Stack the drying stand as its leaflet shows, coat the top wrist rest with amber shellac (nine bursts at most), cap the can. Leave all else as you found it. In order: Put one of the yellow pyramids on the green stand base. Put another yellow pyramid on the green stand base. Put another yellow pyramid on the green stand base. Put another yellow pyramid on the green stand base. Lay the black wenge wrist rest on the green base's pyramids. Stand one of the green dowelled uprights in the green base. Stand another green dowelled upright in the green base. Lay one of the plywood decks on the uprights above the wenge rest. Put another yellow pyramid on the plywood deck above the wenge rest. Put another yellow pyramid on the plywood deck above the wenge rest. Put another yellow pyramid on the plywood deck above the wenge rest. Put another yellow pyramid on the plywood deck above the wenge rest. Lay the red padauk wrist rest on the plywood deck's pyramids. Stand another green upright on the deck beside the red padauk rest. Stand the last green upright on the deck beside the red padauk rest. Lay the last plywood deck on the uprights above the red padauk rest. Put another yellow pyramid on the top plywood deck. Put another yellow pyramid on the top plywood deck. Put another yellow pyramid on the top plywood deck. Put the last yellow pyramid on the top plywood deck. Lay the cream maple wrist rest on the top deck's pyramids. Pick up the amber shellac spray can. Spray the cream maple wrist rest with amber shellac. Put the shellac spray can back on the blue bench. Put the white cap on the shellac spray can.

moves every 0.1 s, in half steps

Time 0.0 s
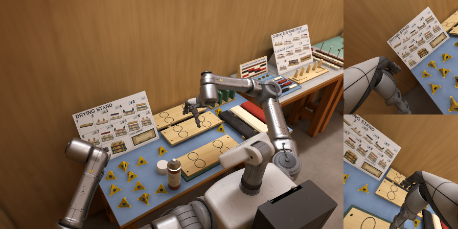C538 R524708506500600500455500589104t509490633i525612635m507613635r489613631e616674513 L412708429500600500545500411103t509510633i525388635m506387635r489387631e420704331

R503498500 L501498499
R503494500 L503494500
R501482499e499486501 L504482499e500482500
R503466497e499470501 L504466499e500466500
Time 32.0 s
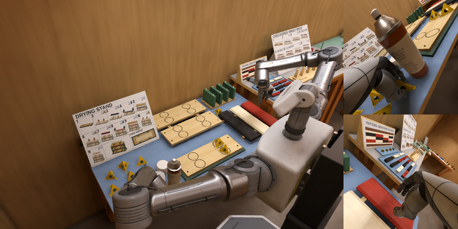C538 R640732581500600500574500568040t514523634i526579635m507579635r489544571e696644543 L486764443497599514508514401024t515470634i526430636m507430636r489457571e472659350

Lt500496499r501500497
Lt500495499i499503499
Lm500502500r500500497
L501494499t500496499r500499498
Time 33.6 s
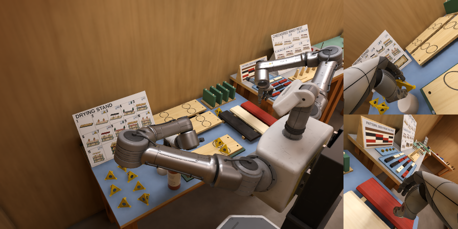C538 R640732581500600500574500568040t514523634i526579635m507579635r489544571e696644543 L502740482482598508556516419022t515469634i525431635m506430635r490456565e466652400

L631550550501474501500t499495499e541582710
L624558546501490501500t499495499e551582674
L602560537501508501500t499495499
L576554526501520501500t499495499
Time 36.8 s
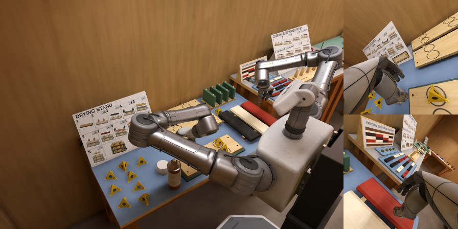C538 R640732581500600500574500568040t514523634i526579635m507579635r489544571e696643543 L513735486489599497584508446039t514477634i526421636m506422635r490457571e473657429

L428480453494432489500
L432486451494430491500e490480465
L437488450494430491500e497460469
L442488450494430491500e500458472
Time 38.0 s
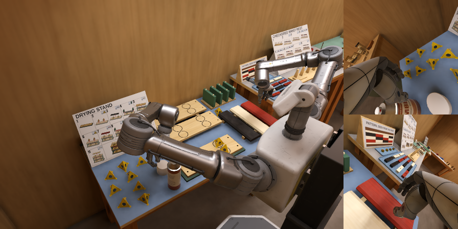C538 R640732581500600500574500568040t514523634i526579635m507579635r489544571e697644543 L482729456514599494562496578039t514477634i526421636m506422635r490457571e469644406

L464500449492432500500e495502472
L465504447490434501500e497498477
L468504450490434501500e496504476
L469508452489434503500e492518474
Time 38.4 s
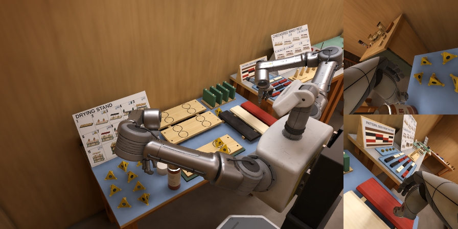C538 R640732581500600500574500568040t514523634i526579635m507579635r489544571e697644543 L475730446516599495518502598039t514477634i526421636m506422635r490457571e468645400

L468514450486434503500e489528474
L469524449486434503500e489530474
L472536449486436503500
L475556452486444503500
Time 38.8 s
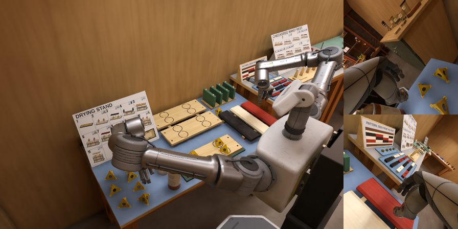C538 R640732581500600500574500568040t514523634i526579635m507579635r489544571e697644543 L469736436517598492472512595039t514477634i526421636m506422635r490457571e466650393

L480570457486454503500
L487568467491470503500
L496550479496484501500
L501526490499494501500
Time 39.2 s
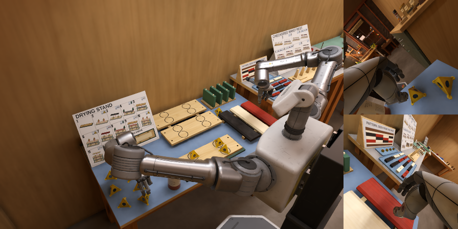C538 R640732581500600500574500568040t514523634i526579635m507579635r489544571e697644543 L466749431518598489454518587039t514477634i526421636m506422635r490457571e464659391

hold
hold
hold
L501514499
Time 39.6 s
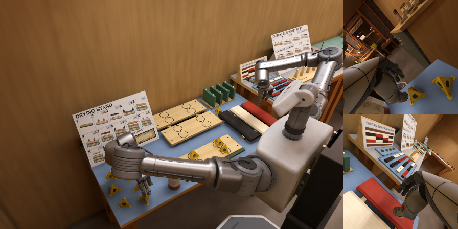C538 R640732581500600500574500568040t514523634i526579635m507579635r489544571e697644543 L466749431517598489454518587039t514477634i526421636m506422635r490457571e464659392

L501532499
L501554499500498500500
L501562499e497534523
L501556499
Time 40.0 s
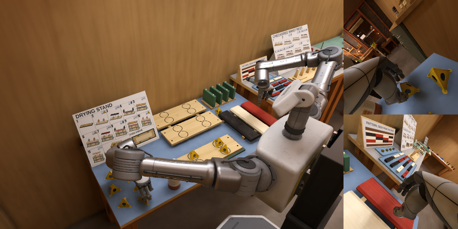C538 R640732581500600500574500568040t514523634i526579635m507579635r489544571e696644543 L467761431518598489453518586039t514477634i526421636m506422635r490457571e464665395

L501538499
L501520499
hold
hold
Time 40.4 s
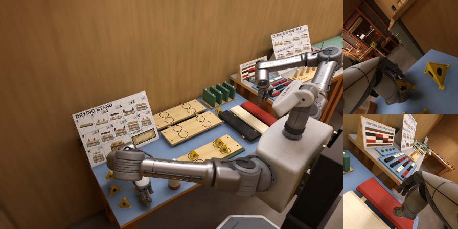C538 R640732581500600500574500568040t514523634i526579635m507579635r489544571e697644543 L467765431518598489453518587039t514477634i526421636m506422635r490457571e463668396

L500498497
Lt500497500i500503500m500502500
Lt501494500i500507500m500505500
Lt501491500i500510500m500508500
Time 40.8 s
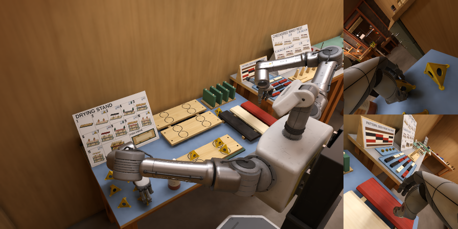C538 R640732581500600500574500568040t514523634i526579635m507579635r489544571e697644543 L467765431518598489453518587031t515473634i526426636m506425635r490457571e463668396

Lt501495500m500505500
Lt501495500i499506500m500505500
Lt500499499i499502499m500501499
Lt500495499i499503499m500502499r500500498
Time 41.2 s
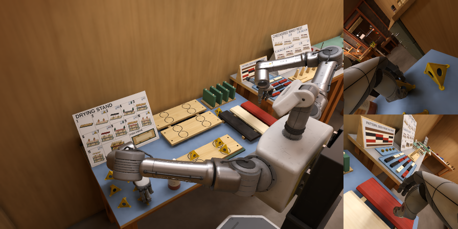C538 R640732581500600500574500568040t514523634i526579635m507579635r489544571e697644543 L467764431518598489453518587023t515470634i526431636m506429635r490457571e463668396

Lt500495498r500500497
Lt500494499i500503499r500500497
Lt500495499r500500497
L501496499t500496499r500499497
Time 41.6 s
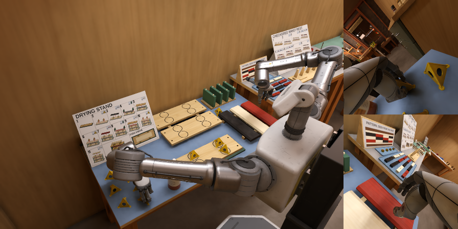C538 R640732581500600500574500568040t514523634i526579635m507579635r489544571e697644543 L467764431518598489453518587022t515469634i526432635m506429635r490457567e463668396

L501480499t500496499m500502500
L501456499
L501424499
L501396499
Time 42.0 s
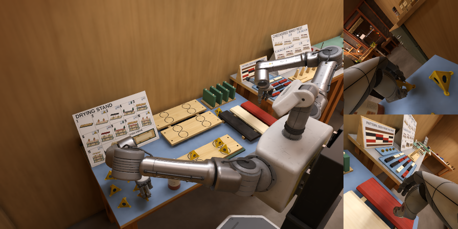C538 R640732581500600500574500568040t514523634i526579635m507579635r489544571e697644543 L467753431517598490453517587021t515469634i526432635m506430635r490456565e464663393

L504374501500504500500
L513364507500512500500e514430486
L531364523499526499500e518426510
L552374539499542499500e524420538
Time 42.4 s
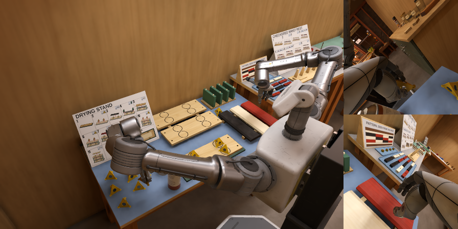C538 R640732581500600500574500568040t514523634i526579635m507579635r489544571e697644543 L471726434516598488465517592021t515469634i526432635m506430635r490456565e467648389

L573402551497558500500t500495499r500499499e528422565
L584430560497568500500e536424588
L590456563499572499500t500495499e542434602
L590474563499572499500t499496499m500502499e550438608
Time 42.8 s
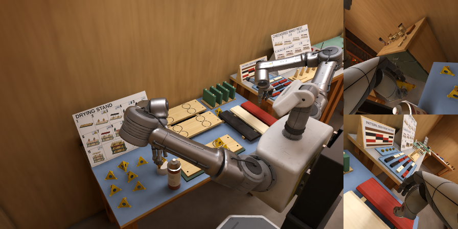C538 R640732582500600500574500568040t514523634i526579635m507579635r489544571e696644543 L488713446508598482511517598021t515468634i526432635m506430635r490455565e474633404

L590488560500572500500t499496499e556446608
L589494559500572500500t499496499e557462604
L590496560501572499500t499495499e567462599
L587498560500572497500t499495499e579458597
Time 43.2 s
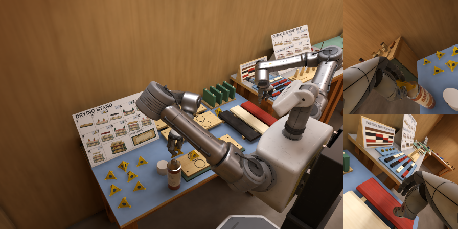C538 R640732582500600500574500568040t514523634i526579635m507579635r489544571e696644543 L506713459498598480559518579021t515468634i526432635m506430635r490455565e486623426

L589502559501572499500t499495499e579468591
L589508559501572499500t499496499e572486584
L589524559501572499500t499496499e570502585
L584542557501570499500t499496499e572516587
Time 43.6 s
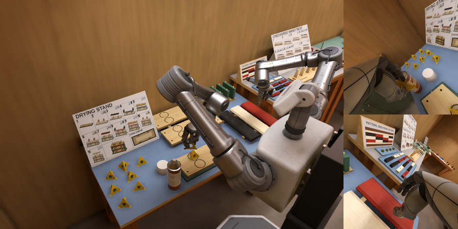C538 R640732581500600500574500568040t514523634i526579635m507579635r489544571e696644543 L524716471488598483590518539021t515469634i526432635m506430635r490455565e502618444

L579572551501566499500t499495499
L568600543501556499500t499495499
L546624530501538499500t499495499
L524634516503522500500t499496499
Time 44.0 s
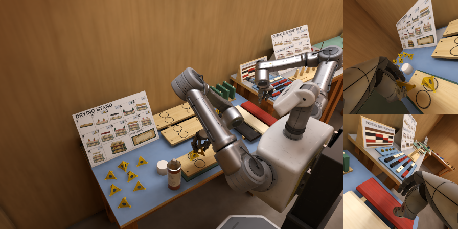C538 R640732582500600500574500568040t514523634i526579635m507579635r489544571e696644543 L536738480483598487598518506021t515468634i526432635m506430635r490455565e515630463

L510620504t499495499
L501598499t499495499e498590535
L499566496t499495499
L499540496t499495499m500502499
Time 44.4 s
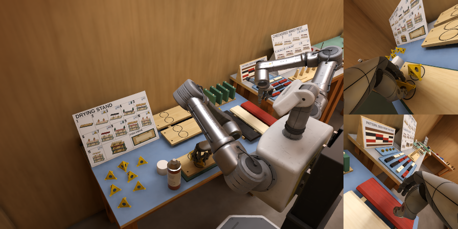C538 R640732581500600500574500568040t514523634i526579635m507579635r489544571e696644543 L536756480483598488598518504021t515468634i526432635m506430635r490455565e517648472

L500518497501500499500t499495499
Lt499496499i500502500
Lt499496499
Lt499496499r500501501
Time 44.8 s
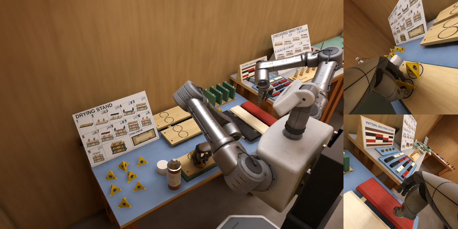C538 R640732581500600500574500568040t514523634i526579635m507579635r489544571e696644543 L537758480483598489598517504021t515468634i526432636m506430635r490455565e517650472

R499498496t500498500i500502500m500502500 Lt499497499
R485504487500502500500t499495500i500505500m500505500 Lt500499500i500501500m500501500r499500500
R466514474500506500500t499492500i500508500m500508500 L499496499t500501500i500499500m500499500r500499499
R441526460500508500500t498490500i500510500m500510500 L499480499
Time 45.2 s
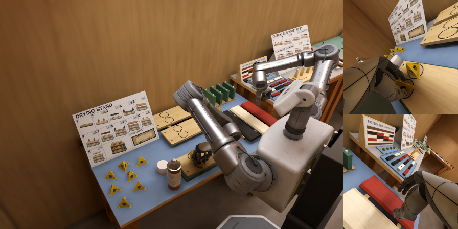C538 R636734578500600500576500566052t513517634i526585635m507585635r489544571e692643546 L536757480483598489598517504022t515469634i527431636m506430635r489455565e517650472

R420536447500510500500t498489500i500511501m500511500 L499460499t500501500i500498500m500498500
R404542437500512500500t498489500i500511501m500511500 L499442496t500502500i500497500m500497500r500500501
R401544431500514500500t498489499i500511500m500511500e353508553 L494434494t499505500i499493500m500494501r500501504
R404544434500514500500t498489499i500510499m500511500e357514543 L473424487501502499500t499507500i499492500m500492501r500501505
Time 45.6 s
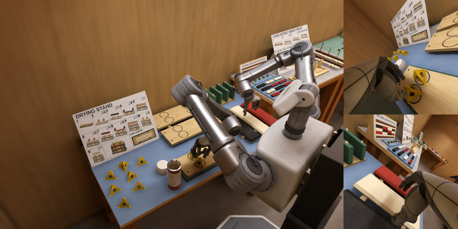C538 R617743566501600501581499559081t511503634i526600636m507600635r489544571e667643557 L535745480483598489598517504031t515473634i526426636m506425635r489455567e515641468

R413540440499512501500i500508500m500508500e373522530 L446420477501506499500m500495500r500501505
R431528453499510501500t499495500 L417424464501508496500r500501503
R455518466499506501500 L397434455501510496500
R479508481 L387442451503510494500
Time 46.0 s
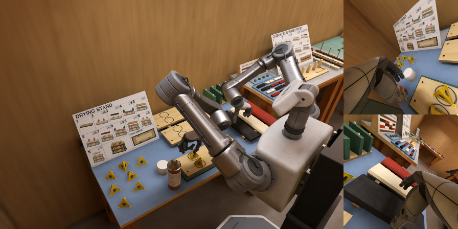C538 R604749558501600500584499554094t510496634i526606636m507606635r489544571e646647562 L517731473486599491599514498039t514477634i526422636m506421635r490457571e501626450

L383448450503510494500e420452351
L382454451501510496500e429462343
L379456451501512496500e440474334
R500498500 L377458450501512496500e450488330
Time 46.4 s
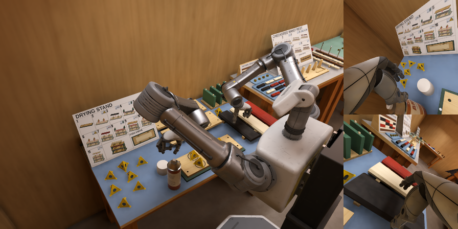C538 R604749558500600500584500554094t510496634i526606636m507606635r489544571e646648562 L493721464490599494599509490039t514477634i526422636m506421635r490457571e486618417

L379458448503510494500e463500329
L380458450504510496500e476512333
L379456451504510496500e487522342
L379456451503512497500e492538356
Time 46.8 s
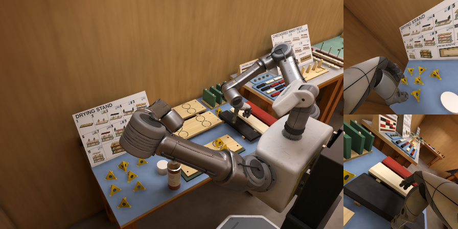C538 R604749558500600500584500554094t510496634i526606636m507606635r489544571e646648562 L468713454494600497598505482039t514477634i526422636m506421635r490457571e480619381

L382458451501512496500e494552368
L380458450503510494500
L382458451504510496500
L387460454504510496500
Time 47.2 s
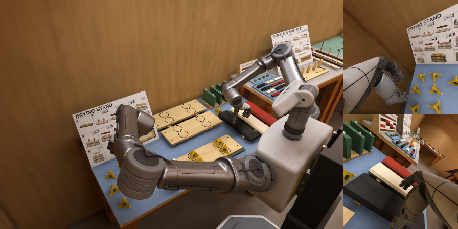C538 R603749558500600500584500554094t510496634i526606636m507606635r489544571e645647562 L443705444498600498597501474039t514477634i526422636m506421635r490457571e480629357

L401464460503510497500
L425470470501508499500
L449478480
L476488490501502501500
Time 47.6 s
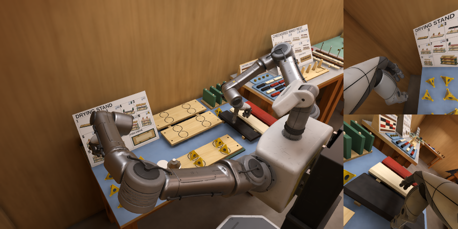C538 R603749558500600500584500554094t510496634i526606636m507606635r489544571e645647562 L428699439500600499595499470039t514477634i526422636m506421635r490457571e481634350

L494494497
hold
hold
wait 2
R503500500 L504498501
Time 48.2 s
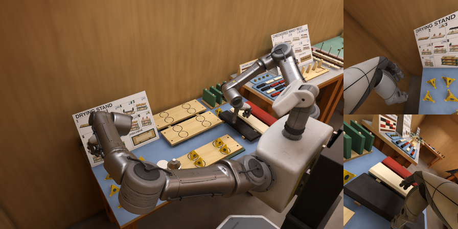C538 R603749558500600500584500554094t510496634i526606636m507606635r489544571e645647562 L428699439500600500595500470039t514477634i526422636m506421635r490457571e481634349

hold
hold
hold
R500508500t501503500i499498499m500497500
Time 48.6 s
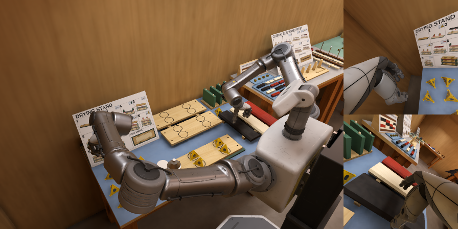C538 R604750558500600500584500554093t510496634i526606636m507606635r489544571e645648562 L428699439500600500595500470039t514477634i526422636m506421635r490457571e481634349

R500520500i499497499
R500528500t500501500i500501500m500499500 L503498500
R500530497t500506501i500498501m500497500r500500499
R501532499t500501500i500498500m500499500r500500501
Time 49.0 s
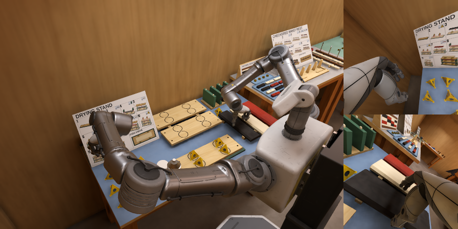C538 R603755558500600500584500554086t510501634i525604636m507602635r489544571e643651563 L428699439500600500595500470039t514477634i526422636m506421635r490457571e481634350

R501532499r500500501
R501532499m500501500
R501528499
R503518500t500499500
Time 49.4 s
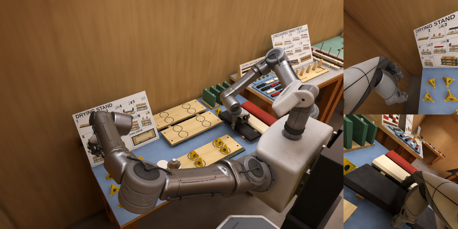C538 R603762558501600500584500554086t510500634i525602635m507601635r489544572e640655564 L428699439500600500595500470039t514477634i526422636m506421635r490457571e481634350

Rm500502500
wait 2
Rt501503500i500496500m500497500
Rt501507500i500493500m500495500
Rt502510500i500495500m500499500
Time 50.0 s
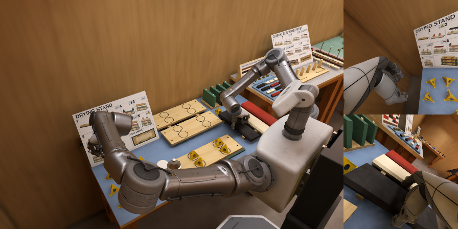C538 R603762558501600500584499554082t511502634i525600635m507600635r489544572e640656564 L428699439500600500595500470039t514477634i526422636m506421635r490457571e481634350

Rt500506501m500497500r500500499
Rt500520500i499491501m500490499r500500497
Rt502533498i499483501m500483498
Rt502537496i499481500m499482498r500500497
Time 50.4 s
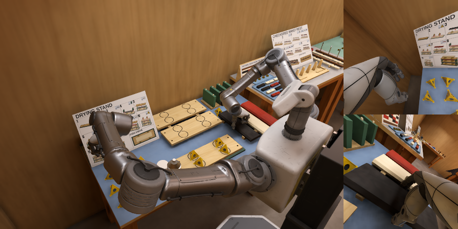C538 R603762558500600500584499554078t511504634i525598636m507598635r489544569e640656564 L428699439500600500595500470039t514477634i526422636m506421635r490457571e481634350

Rt502538495i499480499m499480497r500500497
R500494500t502538495r500500497
R500482500t502538495r500500497
R499460496500498500500t502538496m500481498r500500497
